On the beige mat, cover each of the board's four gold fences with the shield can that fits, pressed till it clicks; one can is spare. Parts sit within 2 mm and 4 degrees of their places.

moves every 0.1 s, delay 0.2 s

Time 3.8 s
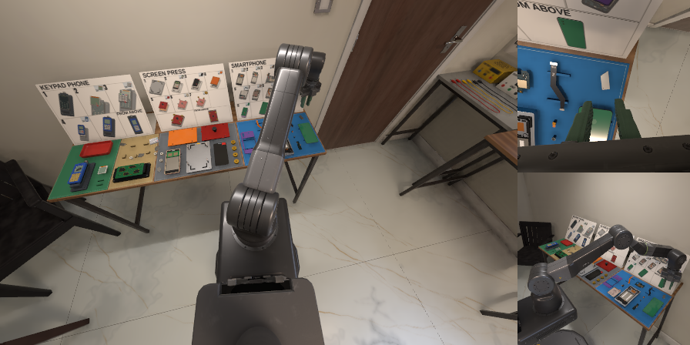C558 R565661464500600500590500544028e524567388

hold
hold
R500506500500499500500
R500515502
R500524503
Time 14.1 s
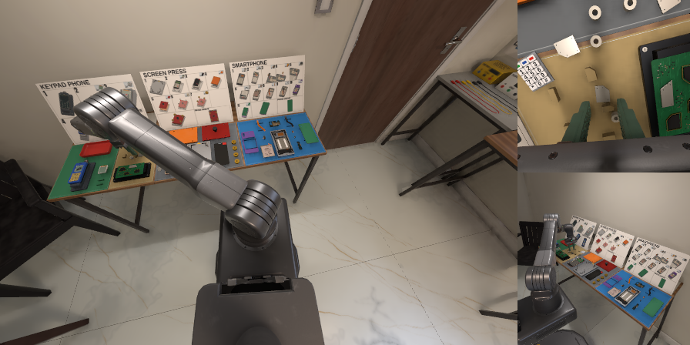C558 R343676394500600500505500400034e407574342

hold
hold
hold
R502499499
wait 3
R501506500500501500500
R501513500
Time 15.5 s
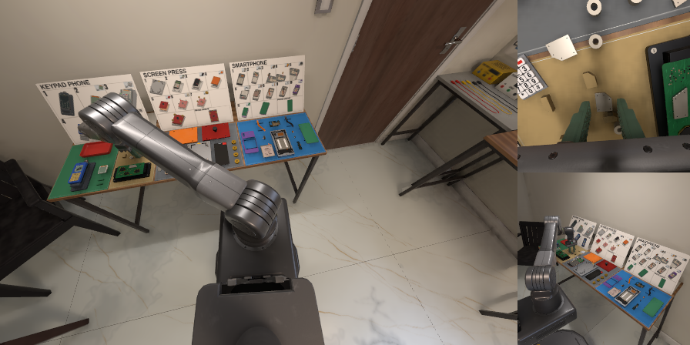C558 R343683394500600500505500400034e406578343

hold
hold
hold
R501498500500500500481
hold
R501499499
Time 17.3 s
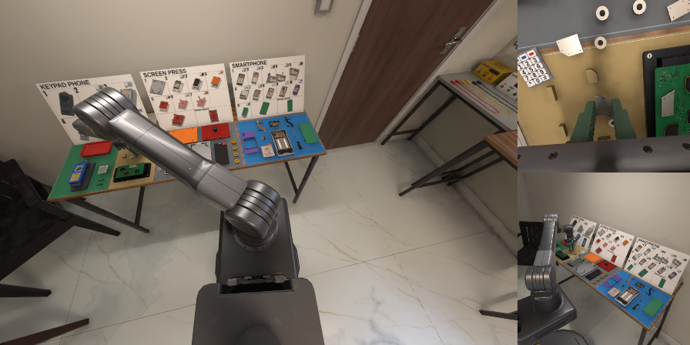C558 R344673393500600500527500404021e408570340

R505494488500462500500
R505495488500462500500
R505496488500462500500
R505496488500462500500
R505497487500462500500
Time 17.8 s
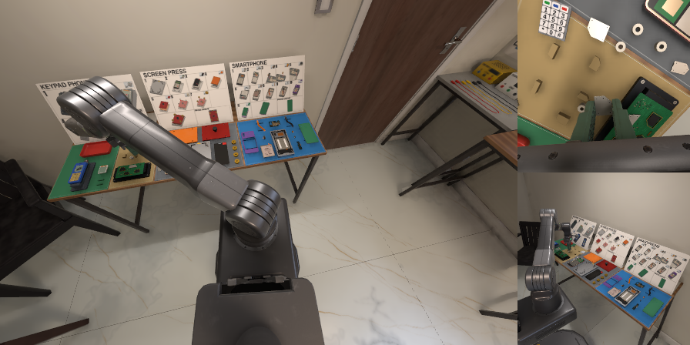C558 R346669386500600500584500446021e410563336

R505498487500461500500
R505498488500461500500
R505499488500462500500
R505500488500462500500
R505499488500462499500
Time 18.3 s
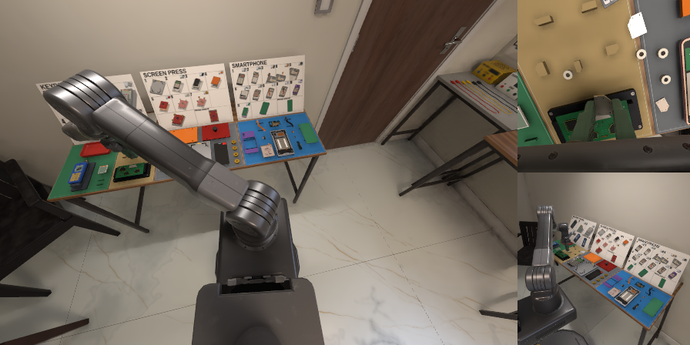C558 R348668380500600500598500517021e411558333

R505499488500462499500
R504499488500462500500
R505500488500462500500
R505500488500461500500
R505500488500461500500
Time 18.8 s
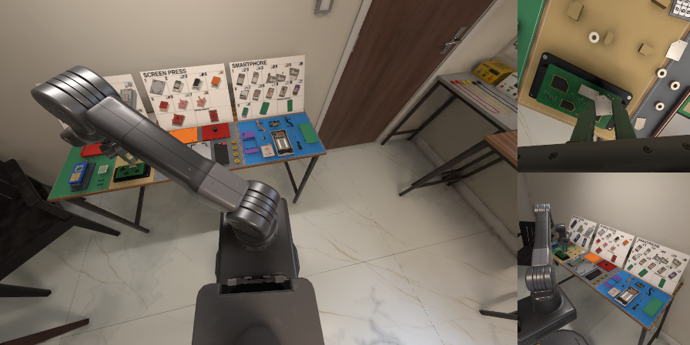C558 R351669373500600500561500579021e412554330

R504501488500463500500
R505502489500465500500
R504503491500470500500
R503505493500479500500
R502505496500488500500
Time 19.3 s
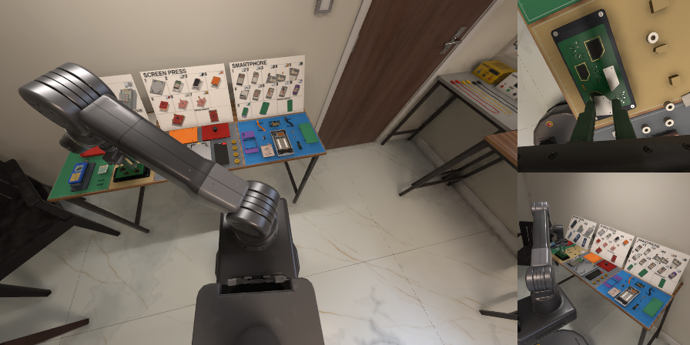C558 R353670367500600500495500600021e412552327

hold
R501500499
hold
hold
R501504500
R500509500
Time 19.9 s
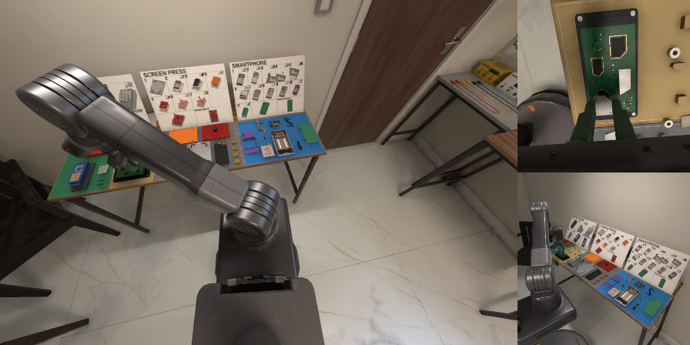C558 R353672366500600500480500598021e412553326

R500510500
R501509499
R501506499
R501504499
R501503500
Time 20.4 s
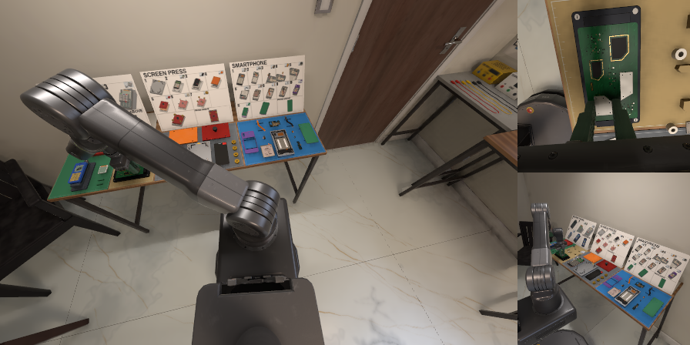C558 R353677366500600500480500598021e410556327

R501503500
hold
hold
R501501500
R501499500
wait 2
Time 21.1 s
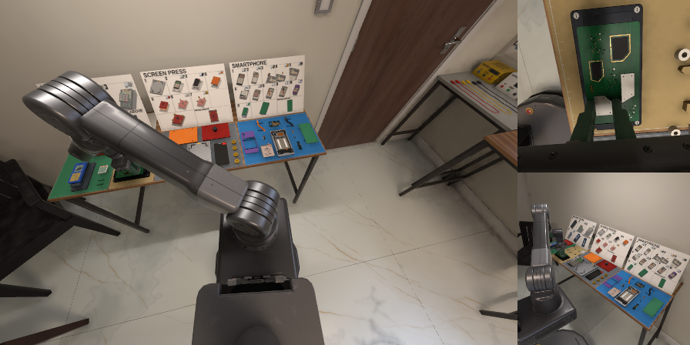C558 R353677366500600500480500598021e410556327

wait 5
R501500501500500500514
R501500501500500500505
hold
hold
hold
hold
R501500500
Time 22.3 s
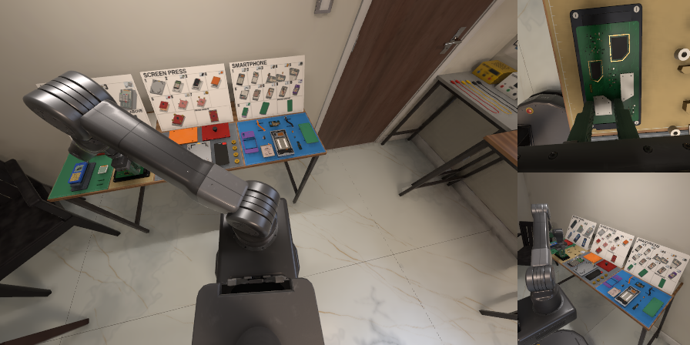C558 R353677366500600500480500598026e410556327

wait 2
R502490500500501500500
R503480500500503500505
R509474502500513500500
R515474503500524500500
R519481504500530500500
R521490505500532500497
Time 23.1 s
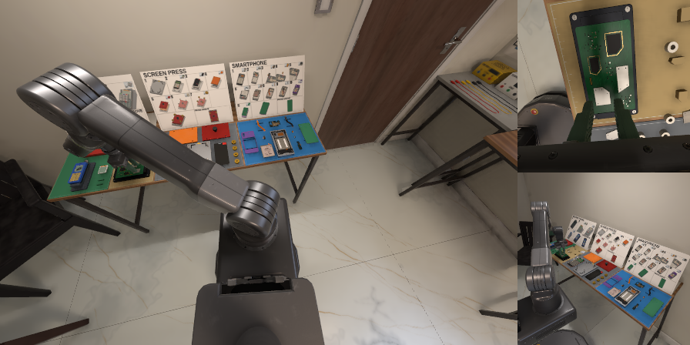C558 R356669367500600500494500600031e415549327

R521496505500533500500
R521498504500534500500
R522501504500534500507
R522505505500533500500
R520513505500531500500
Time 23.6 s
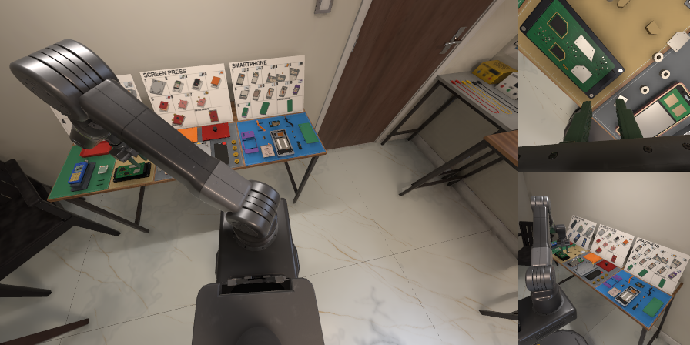C558 R366665369500600500554500584028e421542328

R517519504500527500500
R512521502500517500500
R506518501500508500500
R502510500
hold
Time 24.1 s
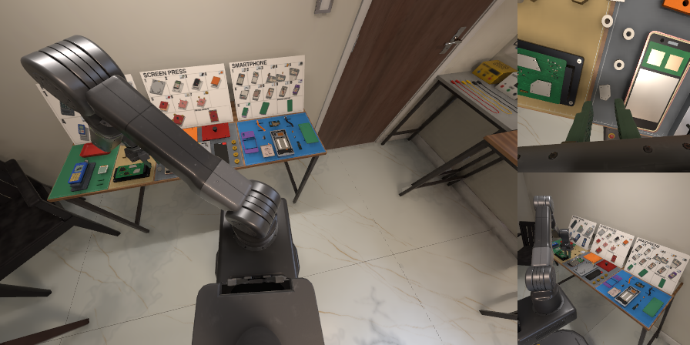C558 R375674371500600500586500551028e420545332

R501499499
hold
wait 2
R501506499500499500500
R501513499
R500515500
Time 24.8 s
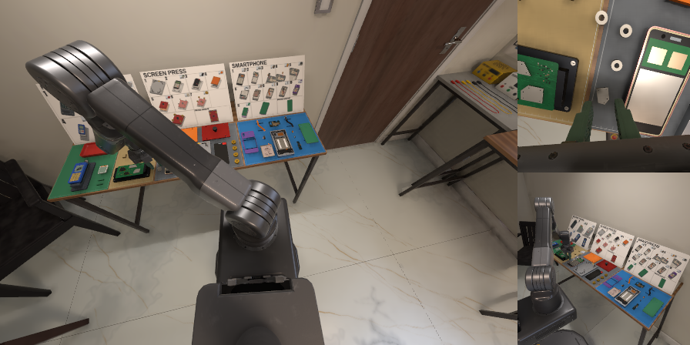C558 R375676372500600500587500550028e419546332

R501513500
R501508499
R501504499
hold
R501500500
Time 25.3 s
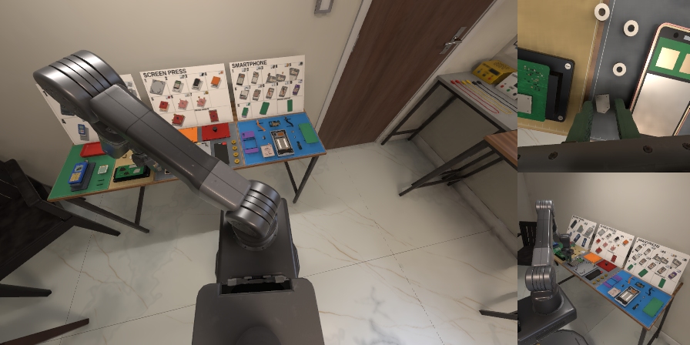C558 R375683371500600500586500550028e416550333

hold
hold
R501499499500499500483
hold
hold
hold
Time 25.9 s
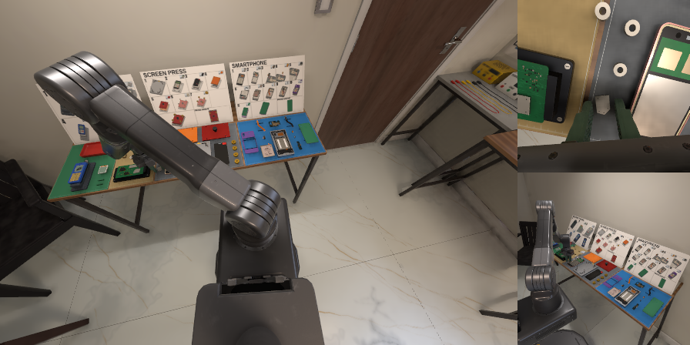C558 R375683371500600500586500551024e416551334

hold
hold
R501494500500500500492
R501486500
R498474499500497500500
R492463497500491500500
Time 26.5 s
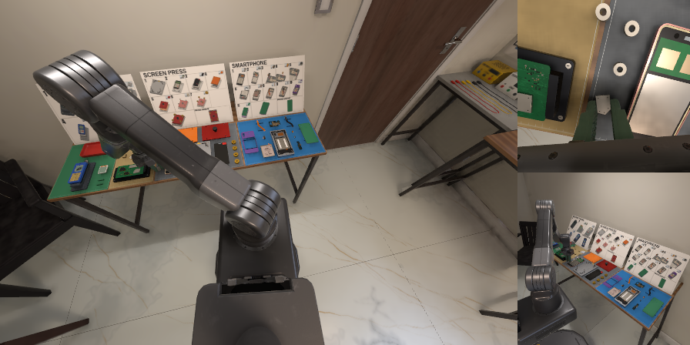C558 R375681372500600500586500551017e417549333

R483463494500482500500
R474474492500472500500
R469485491500466500500
R468493491500465500500
R468497491500465501500
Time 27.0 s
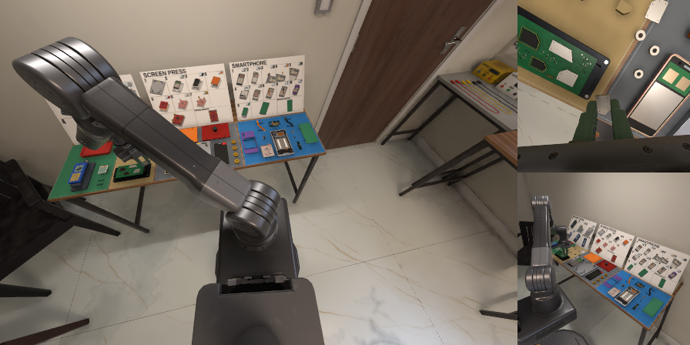C558 R364666368501600500558500581017e419544328

R468501491500464501500
R469503491500465500500
R471507491500468500500
R478511493500475501500
R487514496500484501500
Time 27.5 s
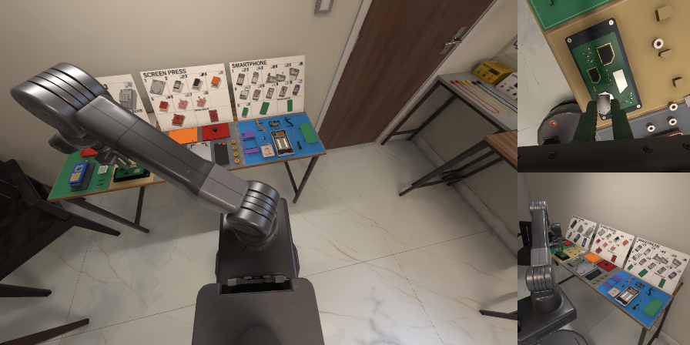C558 R346667364501600500495500600017e410554324

R494512498500492501500
R498506499500497501500
R500500499
hold
hold
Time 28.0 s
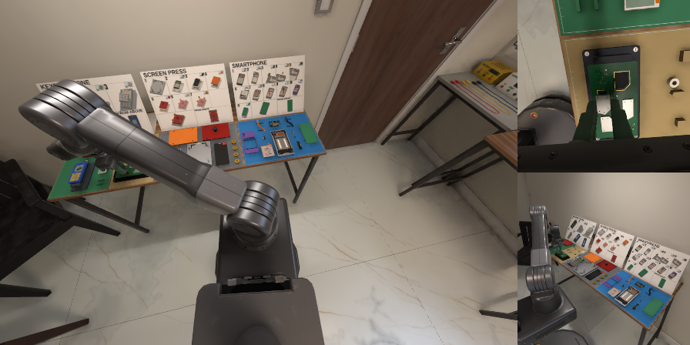C558 R342672363500600500480500598017e407558324

R501504500
R501509500
R501510500
R501508500
R501505500
R501504500
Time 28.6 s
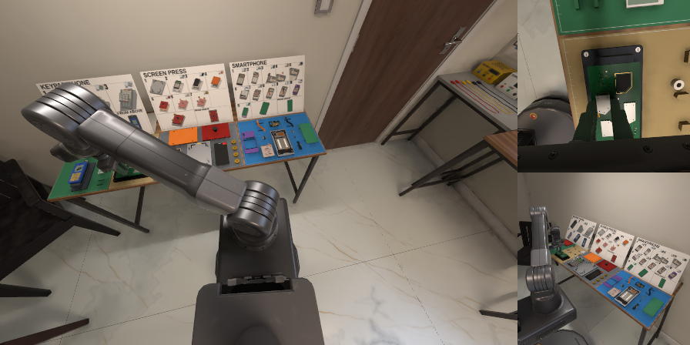C558 R342676363500600500480500598017e406561325

R501503499
R501503499
hold
hold
R501500500
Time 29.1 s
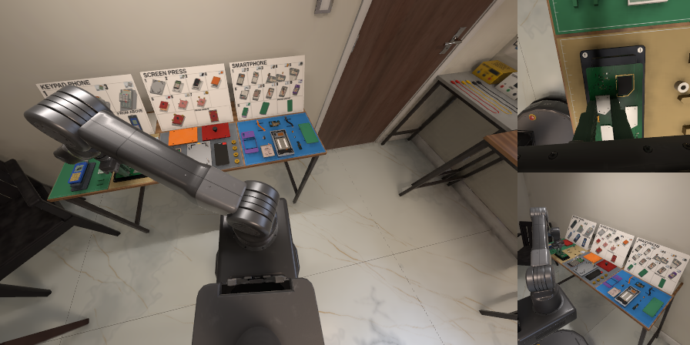C558 R342677363500600500480500598017e405562325

R501499500
hold
hold
hold
R501500500500499500514
R501500500500499500505
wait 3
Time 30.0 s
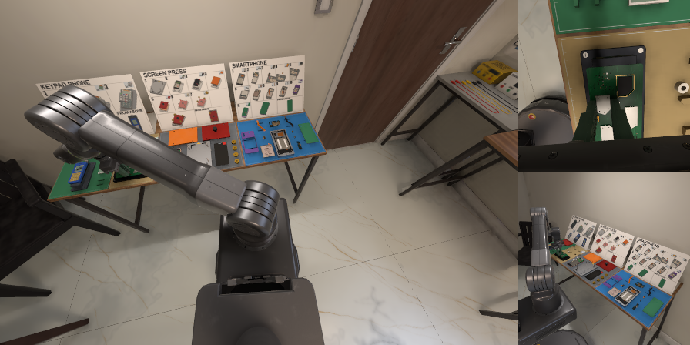C558 R342677363500600500479500598017e405562325

hold
hold
hold
R501488500500502500500
R503477504500505500514
R509473516500516500500
